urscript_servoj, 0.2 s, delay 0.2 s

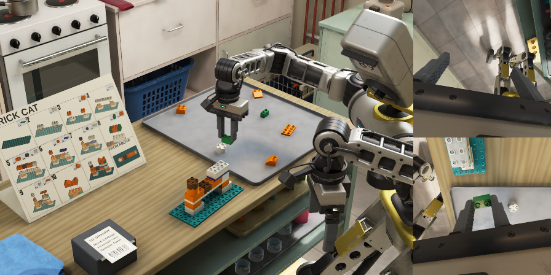R joints 94 47 -78 102 -83 104 2, 437 -209 148, -1 0 -100, 80 -60 -1, 30. L joints 5 121 18 106 127 -101 24, 319 377 283, 0 0 -100, 0 -100 0, 110. Torso joints 310. Base. Camera 631 1316 1081, -7 -85 -52, -100 9 0
servoj([1.6491, 0.8257, -1.3671, 1.7781, -1.4529, 1.8212, 0.0419]) # right
rq_move(185) # right
servoj([0.0853, 2.1115, 0.3211, 1.8486, 2.2144, -1.7689, 0.4104]) # left
rq_move(0) # left
set_torso([0.310])
set_base([0.000, 0.000, 0.0000])

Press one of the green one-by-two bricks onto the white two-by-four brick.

servoj([1.7037, 0.5330, -1.4485, 1.5329, -1.4561, 1.7629, 0.1899]) # right
rq_move(255) # right
servoj([0.0859, 2.1130, 0.3226, 1.8459, 2.2169, -1.7709, 0.4095]) # left
set_torso([0.309])
set_base([0.000, 0.000, 0.0003])
